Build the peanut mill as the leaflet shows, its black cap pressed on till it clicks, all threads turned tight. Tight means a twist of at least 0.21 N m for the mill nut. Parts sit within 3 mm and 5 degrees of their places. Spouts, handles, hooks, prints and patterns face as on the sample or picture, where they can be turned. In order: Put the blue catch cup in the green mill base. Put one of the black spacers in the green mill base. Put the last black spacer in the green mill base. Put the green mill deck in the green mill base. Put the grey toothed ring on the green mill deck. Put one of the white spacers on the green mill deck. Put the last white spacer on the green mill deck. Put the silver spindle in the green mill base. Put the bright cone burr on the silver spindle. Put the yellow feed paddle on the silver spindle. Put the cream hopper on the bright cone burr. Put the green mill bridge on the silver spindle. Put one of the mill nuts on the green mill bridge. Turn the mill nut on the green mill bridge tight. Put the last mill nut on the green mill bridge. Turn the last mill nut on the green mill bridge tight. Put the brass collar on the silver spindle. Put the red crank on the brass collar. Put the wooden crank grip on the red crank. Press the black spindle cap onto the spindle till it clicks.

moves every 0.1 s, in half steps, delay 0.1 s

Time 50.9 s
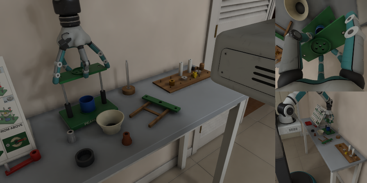C529 R447564405500600500439500579069t500456647i593470644m524534646r476534646l410470644e520442365

R504508500
R504508498m498481495r502480494
R504506498
hold
hold
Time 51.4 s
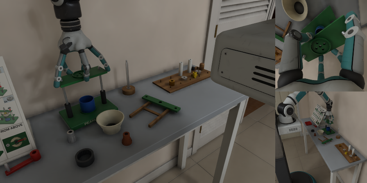C529 R447567405500600500439500579069t500456647i593470644m524534646r475534646l410470644e519443365

hold
R502522500
R502550500500502500500
R504574500m499481494
R504580500
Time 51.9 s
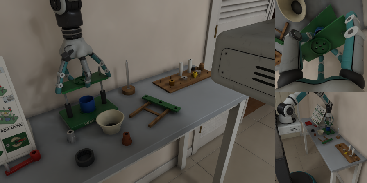C529 R446576405500600500439500579069t500456647i592470644m524533646r475534646l410470644e516449367

R504566500
R504542500
R504518498
hold
hold
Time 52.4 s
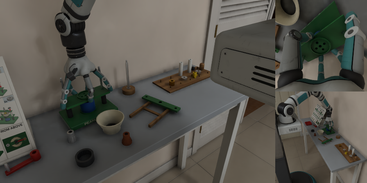C529 R447587405500600500439500579070t500455647i592470644m525534646r476534646l410471644e513456368

hold
Rt500513497i499500500m498492498r502491498
Rt500501500i499500500m500499500r500499500l500501500
Rt500499500i501500500m501500500r499500500l499500500
R502496500i500500501m501500500r499500500l500499500
Rt500499500i500500501m501500500r499500500l501500500
Ri499500500m501500500r499500500l501500500
Rt500496500i500500499m504504500r496504500l499500499
R504494500t500492499i510497493m507508499r493508499l494498497
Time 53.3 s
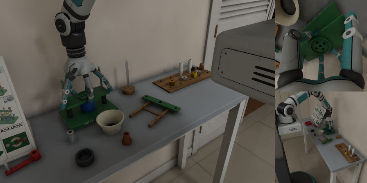C529 R446587405500600500439500579074t500453647i593470644m526535647r475536647l409470644e513456368

R504478500t500494500i513495491m505507500r494507500l484495491
R502456500t500498500i513495491r497504500
R502428500t500501500i511496491m500501500l488496491
R504408496i508497493l493498494
R505396486l494498494
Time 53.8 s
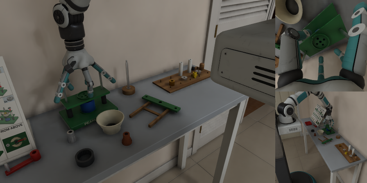C529 R446576405500600500439500579090t500447647i608465633m531542647r469543646l393465634e517447366

R507398469i503499497
R515422441
R521454412
R521490398
R521516396l499500500
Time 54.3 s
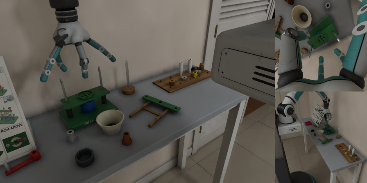C529 R449557390500600500439500579089t500447647i612463629m531542646r469543646l388464629e524431355

R522538400
R522548404
R522558408
R521564412
R517572418
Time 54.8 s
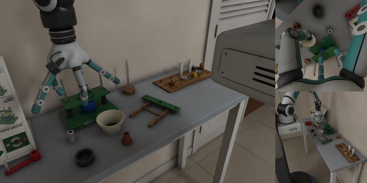C529 R454569364500600500439500579089t500447647i612463629m531542646r469543646l387463629e520432345

R516578426
R515588439
R512590451
R509578469
R507558487
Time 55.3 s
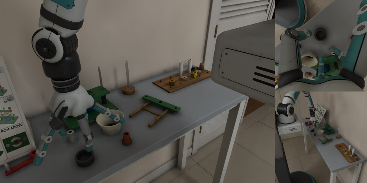C529 R457592347501600500439500579089t500447647i612463629m531542646r469543646l387464629e510444340

R504530498
hold
hold
hold
hold
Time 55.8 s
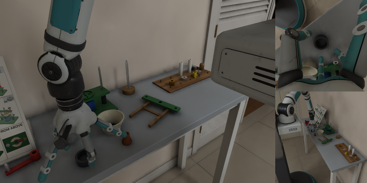C529 R457598347500600500439500579089t500447647i612463629m531542646r469543646l387464629e508447340

hold
hold
R500498500
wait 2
R504498498
hold
R504504500t500504500m498497500r502497500
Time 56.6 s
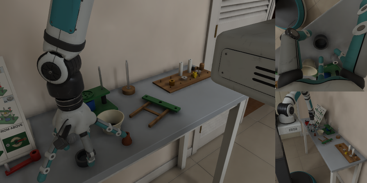C529 R457598347500600500439500579089t500447647i612463629m531542646r469543646l387464629e508447340

R504516500t500507500m496494500r504494500
R504524500t500510500m494492500r506492500
R504524500t500511500m493491500r507491500
R504516500t500511500m493491500r507491500
Rt500511500m493491500r507491500
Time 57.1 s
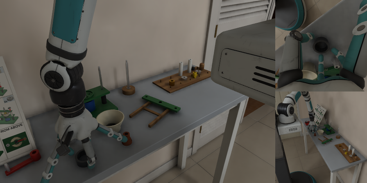C529 R457604347500600500439500579063t500461647i612463629m523532647r476532647l387464629e506451340

Rt500511500m493490500r507490500
R502498500t500503500m499498500r501498500
Rt500504498i499500501m498497499r502497499l501500501
Rt500508496i497501503m496495497r503496497l504501504
Rt500509496i494502505m495494497r504494497l507502506
Ri494502505l507502506
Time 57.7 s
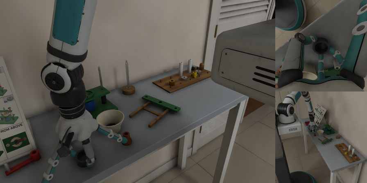C529 R457604347500600500439500579048t500469646i611464631m519526646r481526646l389464631e506451340

Rt500508497i494502505m496493497r504494498l506502505
Ri494502505l506502505
Ri494502504r505495498l506502505
Ri494502504
Ri494502504
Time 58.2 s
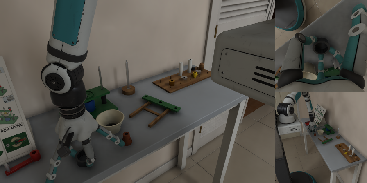C529 R457604347500600500439500579047t500469646i601467638m519526646r481526646l399467639e506451340

Ri494502504m495494498
Ri493502504
Ri493502504r504494498
Ri494502503m495494497
hold
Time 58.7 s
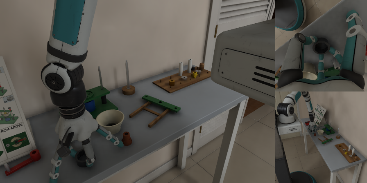C529 R457604347500600500439500579047t500469646i592470644m519526646r481526646l400468640e506451340

hold
R502476500
R502452502
R499426512
R498408524
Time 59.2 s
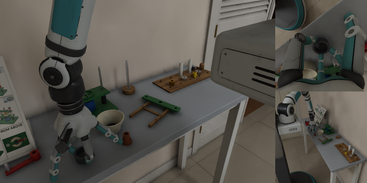C529 R457598347500600500439500579047t500469646i590471645m519526646r481526646l400468640e509445340

R495402541
R495408555
R490418569
R487426579
R485438586
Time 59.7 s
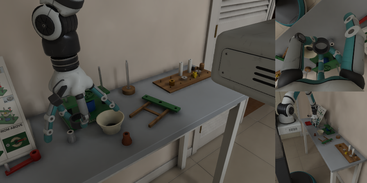C529 R455574361500600500439500579047t500469646i590471645m519526646r481526646l400468640e519433346

R486448592
R486460598
R484472600
R483490602
R482508600
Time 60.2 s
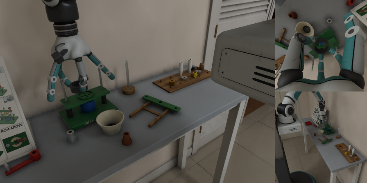C529 R450564386500600499439501579047t500469646i590471645m519526646r481526646l400468640e521435358

R487538583
R491560561
R499562532
R501548510
R504532500
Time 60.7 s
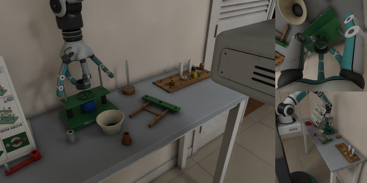C529 R447576403501600499439501579047t500469646i590471645m519526646r481526646l400468640e516449366

R504520498
R502508500
hold
hold
hold
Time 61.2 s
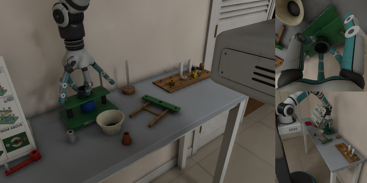C529 R447580403500600500439500579047t500469646i590471645m519526646r481526646l400468640e515451367

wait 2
R504500500
R504502498
R504506498
R504506500
R504506500
R504504500
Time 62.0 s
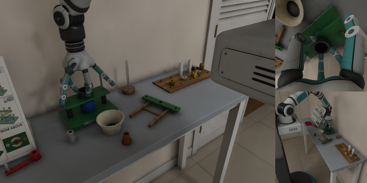C529 R447582403500600500439500579047t500469646i590471645m519526646r481526646l400468640e515452367

hold
R502498500
hold
hold
Rt500506498m496495498r504496498
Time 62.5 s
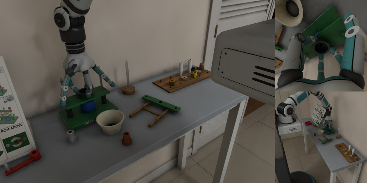C529 R447583403500600500439500579049t500468646i590471645m519526646r481526646l400468640e515452367

Rt500502499m499498499r501499499
Rt500499500m500501500r500501500
Rm500501500
Rt500499500m500501500r499501500
Rm501501500
R504496500t500497500m502502500r498503500
R504492500t500497500m502503500r498503500
R502476500t500497500i508498496l496499497
R504456500t500498500i515495491r499502500l493498495
R510432503t500498500i516495490m501501500l493498495
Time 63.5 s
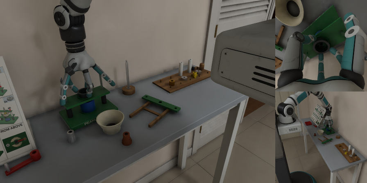C529 R447580403500600500439500579058t500464646i593470643m521530647r478530646l399467639e516449366

R521416512i514495490l493498494
R547426534i510497492l495498495
R575448554l494498494
R590468565i504499497
R592478564
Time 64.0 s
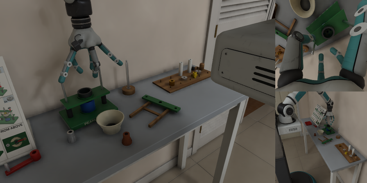C529 R459563412500600500439500579060t500462646i611464631m522531647r478531646l393465634e527436369

R592484564
R592488566
R592490566
R594494566
R594494566
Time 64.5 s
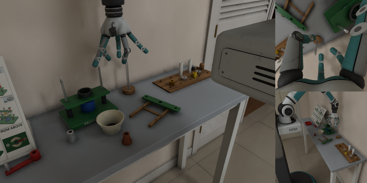C529 R483560429500600500439500579060t500462646i613463629m522531647r478531646l392465634e539430376

R594498566
R592500566
R592502566
R592504566
R594504566
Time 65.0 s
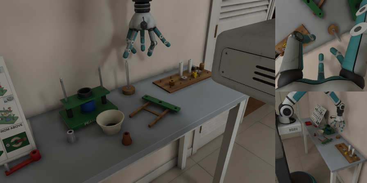C529 R507561447500600500439500579060t500462646i613463629m522531647r478531646l392465634e550430385

R594508566
R592510566
R592512564
R592514564
R592518564
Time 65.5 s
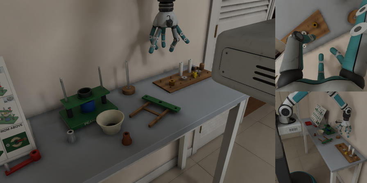C529 R531564465500600499439500579060t500462646i613463629m522531647r478531646l392465634e561435395

R590520565
R588526565
R586532563
R581544557
R573554550
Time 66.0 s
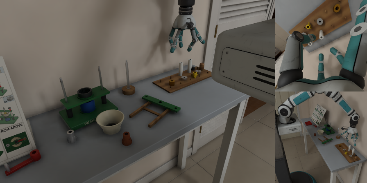C529 R555571482500600499439500579060t500462646i613463629m522531647r478531646l392465633e572446405

R549558532
R525550516
R506528503
R502508500
R500498498
